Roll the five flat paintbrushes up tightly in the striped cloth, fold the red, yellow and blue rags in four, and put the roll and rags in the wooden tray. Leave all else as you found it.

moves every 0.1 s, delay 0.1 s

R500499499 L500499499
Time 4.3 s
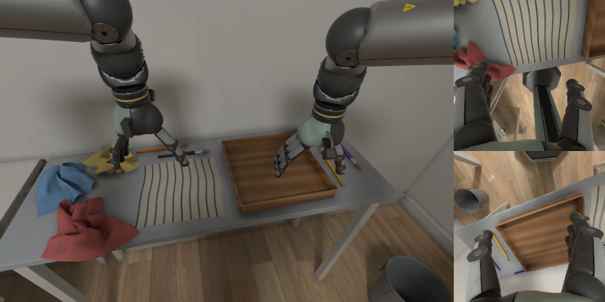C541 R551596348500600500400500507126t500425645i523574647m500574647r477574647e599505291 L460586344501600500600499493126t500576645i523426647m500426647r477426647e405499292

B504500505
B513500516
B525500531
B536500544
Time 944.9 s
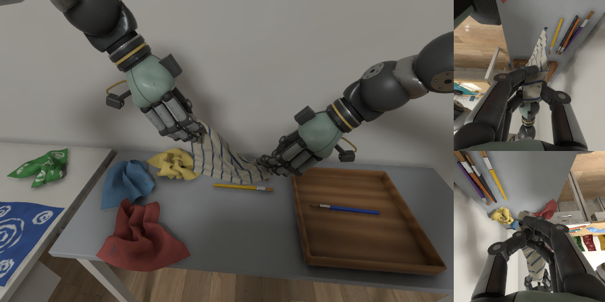C541 R527584338435576505492500400000t500497643i523499644m500512648r477499644e628523278 L486560338549587496508500600000t500505645i523506644m500490650r477505644e392507288

R491515499500500505500 L514465501501500505500
R492512499501500504500 L511470501501500504500
R494508498501500503500 L508479500500500503500
R497505498 L504487499500500502500
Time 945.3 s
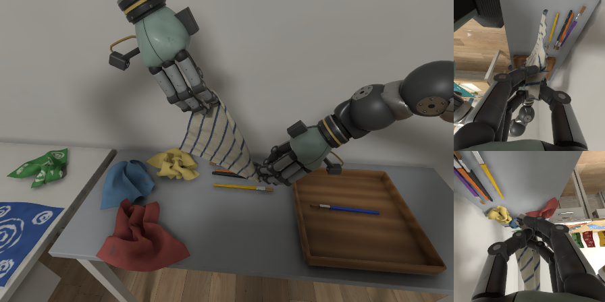C541 R523590338431572505492500400000t500497643i523499644m500512648r477499644e629529279 L492546339543590496508500600000t500505645i523506644m500490650r477505644e404496288

R498502499500500501500 L501494499
L500497499
L499499499
hold
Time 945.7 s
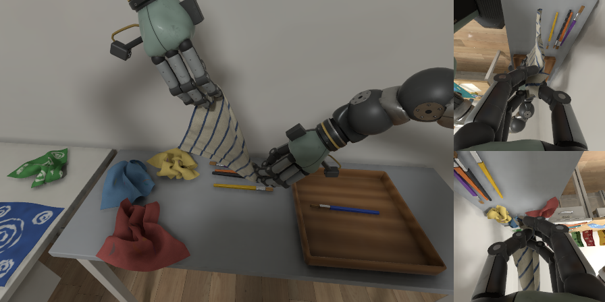C541 R522591338429571505492500400000t500497643i523499644m500512648r477498644e630531280 L493544339542591496508500600000t500505645i523506644m500490650r477504644e408494288

hold
hold
R499500499 L499499499
L498499499
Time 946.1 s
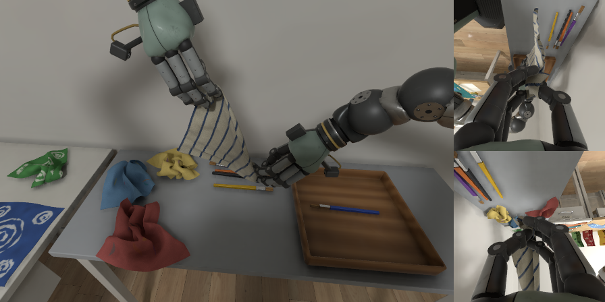C541 R522591338429571505492500400000t500497643i523499644m500512648r477498644e630530280 L493544339542591496508500600000t500505645i523506644m500490650r477504644e407494288

hold
hold
hold
hold
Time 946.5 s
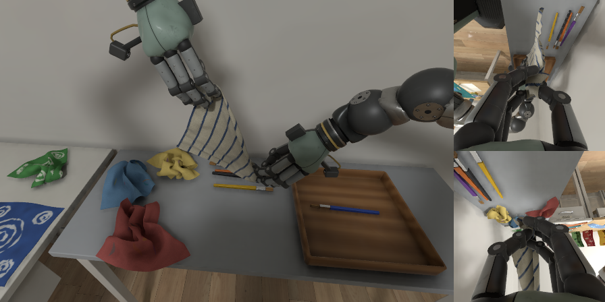C541 R522591338429571505492500400000t500497643i523499644m500512648r477498644e630531280 L492544339542591496508500600000t500505645i523506644m500490650r477504644e407494287

hold
hold
hold
hold
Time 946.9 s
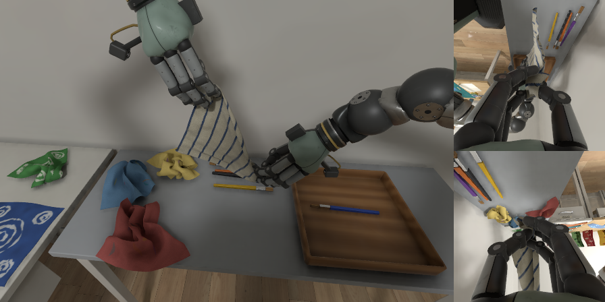C541 R522591338430571505492500400000t500497643i523499644m500512648r477498644e630531280 L492544339542591496508500600000t500505645i523506644m500490650r477504644e407494287

hold
R498500499t500506497i500502501m500489496r500502501
R497501499t500492500i500515502m500502498r500515503
R497502499t500474502i500527503m500517499r500528504
R498502499t500467502i500531502m500522499r500531502
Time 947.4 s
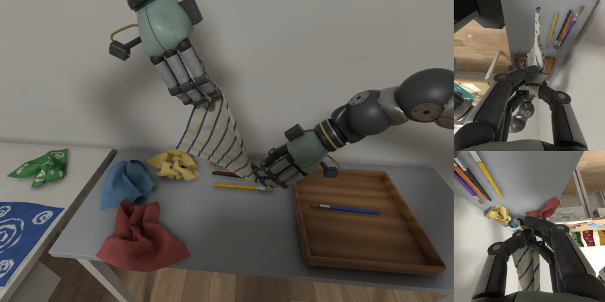C541 R522592338430571505492500400000t500496643i523502645m500512648r477502645e629531280 L492544339542591496508500600000t500505645i523506644m500490650r477504644e407494287

R498502499i500521500m500521499
R497501499i500515499r500515499
R497501499
R497501500m500502500r500504500
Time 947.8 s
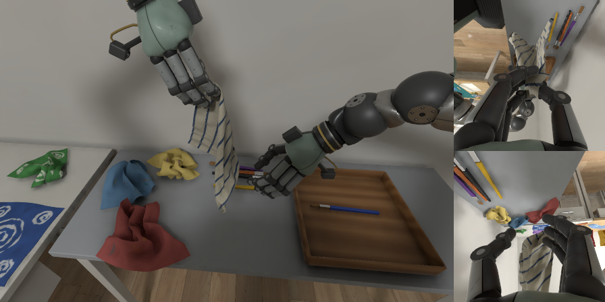C541 R521593338430571505492500400051t500466645i523532647m500534647r477532647e629531281 L492544339542591496508500600000t500505645i523506644m500490650r477504644e407494287

R499501499
R502501499
R506501498
R509502498e504499495
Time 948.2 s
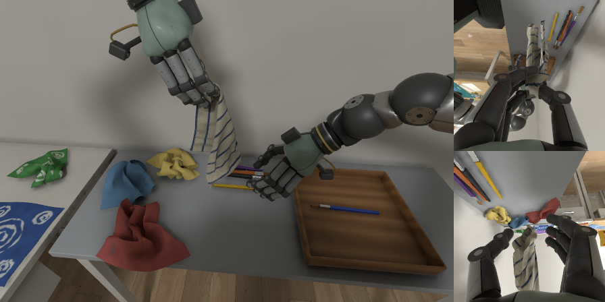C541 R521593338430571505492500400056t500463645i523536646m500536646r477536647e629531281 L492544339542591496508500600000t500505645i523506644m500490650r477504644e407494287

R513503498
R515503498
R516504497
R516504497
